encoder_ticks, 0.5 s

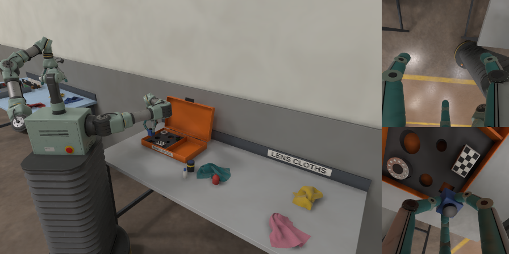R joints 96 62 -100 96 -120 103 38, 491 -397 127, 0 0 -100, -80 60 0, 33, tips 0 -17 144, 26 14 146, -24 13 146. L joints 142 29 -118 65 -104 140 -112, 493 251 494, 0 0 -100, 0 -100 0, 142, tips 0 82 147, 71 -41 147, -71 -41 147. Torso joints 367. Base. Camera -1206 -702 966, 90 1 -43, 1 -100 1
3143,2752,911,3137,687,3217,2482,33,0,-17,144,26,14,146,-24,13,146,3660,2375,709,2790,859,3645,773,142,0,82,147,71,-41,147,-71,-41,147,367,0,0,2048

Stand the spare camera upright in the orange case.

3079,2737,918,3117,682,3151,2505,19,0,-9,141,5,7,137,-4,7,138,3660,2375,709,2790,859,3645,773,142,0,82,147,71,-41,147,-71,-41,147,367,0,0,2048
